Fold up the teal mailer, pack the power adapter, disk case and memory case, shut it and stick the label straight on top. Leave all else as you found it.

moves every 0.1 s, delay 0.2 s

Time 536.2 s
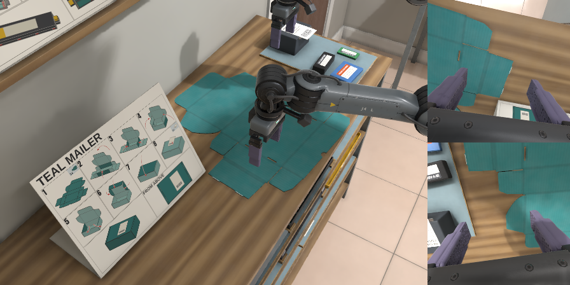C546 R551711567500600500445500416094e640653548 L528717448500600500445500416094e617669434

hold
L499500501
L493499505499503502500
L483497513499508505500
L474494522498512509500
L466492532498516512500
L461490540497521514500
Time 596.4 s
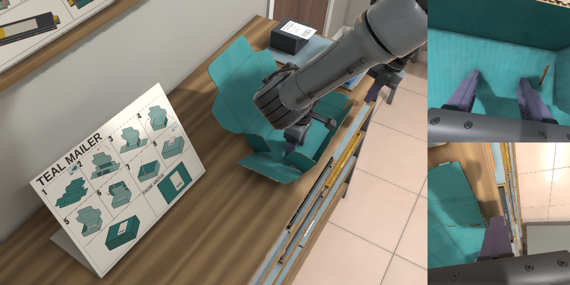C546 R616737520469595495580523444000e684626570 L557756485500600500447500415060e531652423

R487538499
R488534502
R486518512500500499500
R483501522499499498500
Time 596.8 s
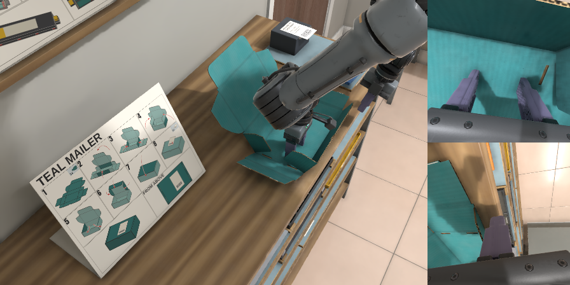C546 R612750520469595495580523444000e679637565 L557756485500600500447500415060e531652423

R478492521497499495500
R473490513496498493500
R469490505495498492500
R469491498495498492500
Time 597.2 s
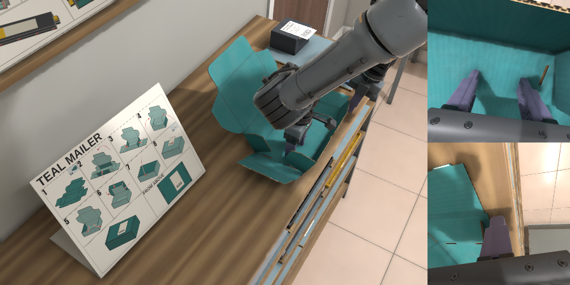C546 R603751527474596492581518445000e672637568 L557756485500600500447500415060e531652423

R469492491496498492500
R471494485496498492500
R473497479497499495500
R477500475498500497500e472515488
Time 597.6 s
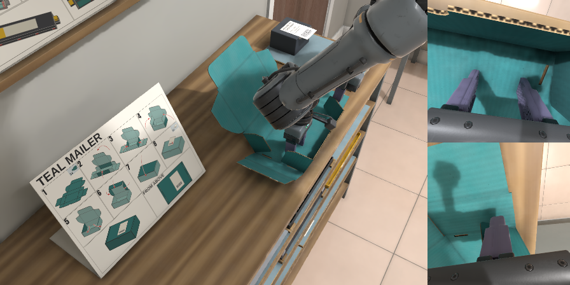C546 R590747526485598485584505447000e658643566 L557756485500600500447500415060e531652423

R483504470e477514487
R488507469
R496510467
R500510469
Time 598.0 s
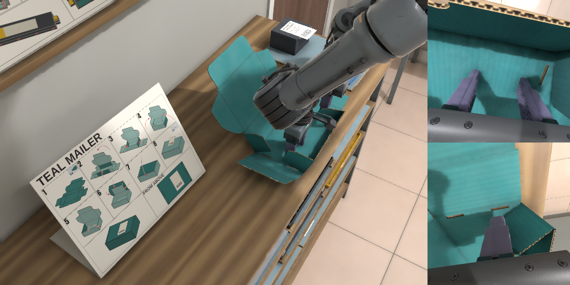C546 R581748514489598482585500447000e648650561 L557756485500600500447500415060e531652423

R502506481
R501501498
R500494522498500502500
R503490541496500503500
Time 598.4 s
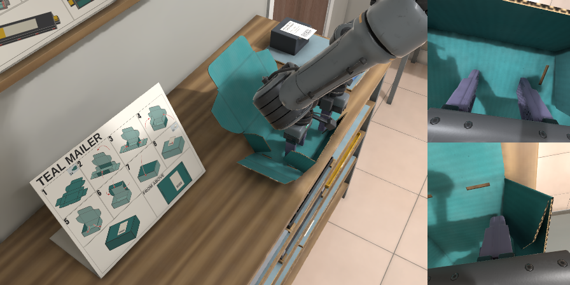C546 R580752504489598482585500447000e647653556 L557756485500600500447500415060e531652423

R514490548497500502500
R522490542
R522479530
R513466522499500500500
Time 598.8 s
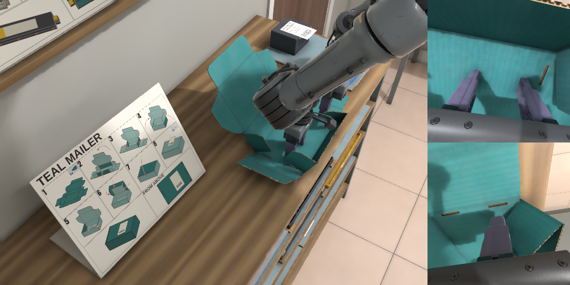C546 R584748520486597478585500447000e656644566 L557756485500600500447500415060e531652423

R497467522497499501500
R481476527494499502500
R471491532492499503500
R467502535491499503500
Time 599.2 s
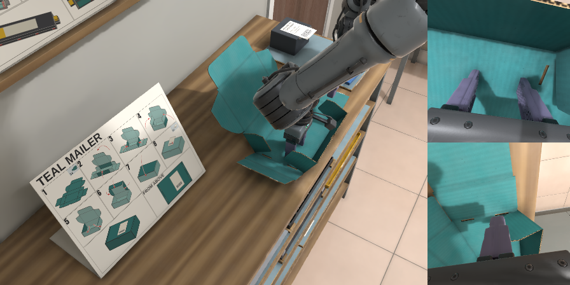C546 R587735531485596475585500448000e660636573 L557756485500600500447500415060e531652423

R464507536490499504500
R464507536490499504500
R465508537490499503500
R466509535491500503500
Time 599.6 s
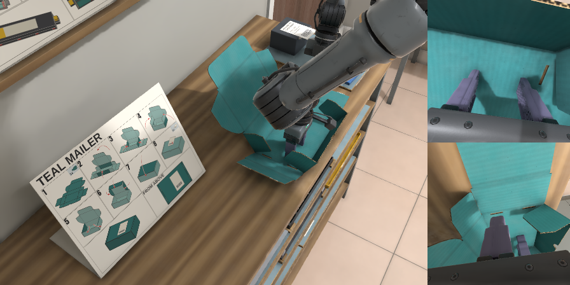C546 R572736546480590461586497449000e648637573 L557756485500600500447500415060e531652423

R469513525493500503500e448500491
R474520514494500502500e443498487
R478527503496500502500e444503477
R484535488
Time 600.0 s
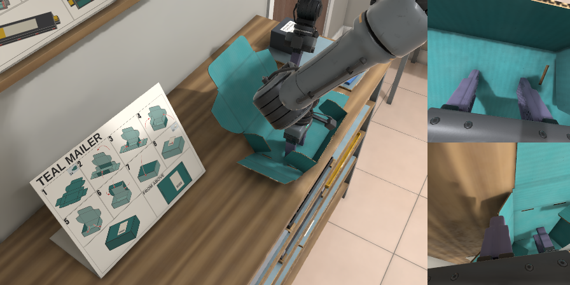C546 R558741558477583449587494451000e625638569 L557756485500600500447500415060e531652423

R500531483
R520514491
R534499498
R533490491502501501500
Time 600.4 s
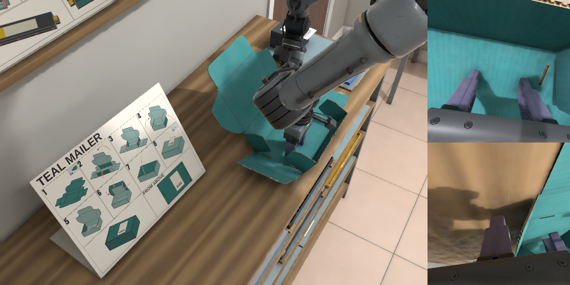C546 R554753553476581447587494451000e616642562 L557756485500600500447500415060e531652423

R525487481503502501500
R518486475505502500500
R510488470508502498500
R504491467512501496500
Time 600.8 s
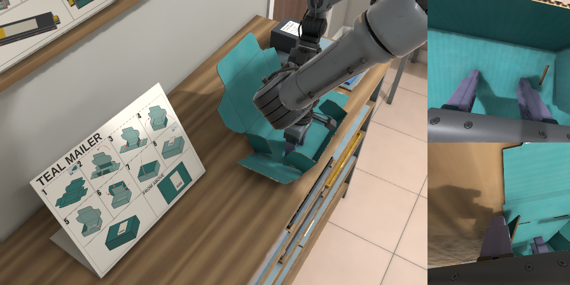C546 R567749548474583451586496449000e641642569 L557756485500600500447500415060e531652423

R497495467513501494500
R491498469513501493500
R486503471510500495500
R480507473505500498500
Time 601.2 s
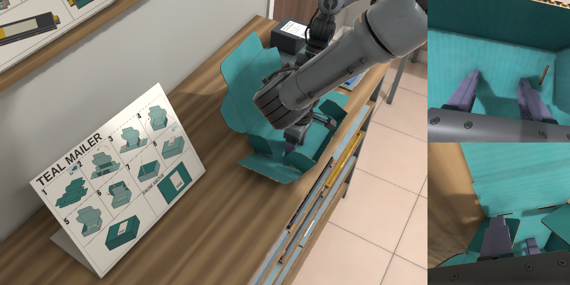C546 R567746534480592467585499447000e643644567 L557756485500600500447500415060e531652423

R477511476
R473514480
R478512487
R490505495
